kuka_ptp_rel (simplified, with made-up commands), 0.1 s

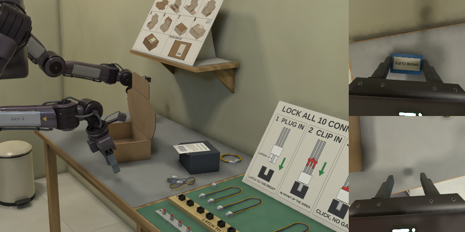R joints -30 -9 18 127 -31 -74 11, 354 -266 858, 34 0 -94, 1 -100 0, 60. L joints 39 14 2 39 -23 -48 9, 709 339 819, 47 -3 -88, -8 -100 0, 69. Torso joints 811. Base. Camera -36 -1549 1452, 41 86 -30, 91 -42 3

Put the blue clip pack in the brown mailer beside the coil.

L: PTP_REL {A1 -0.17, A2 0.00, A3 0.14, A4 0.70, A5 -0.26, A6 -0.55, A7 0.24}
L: GRIP(59.1)
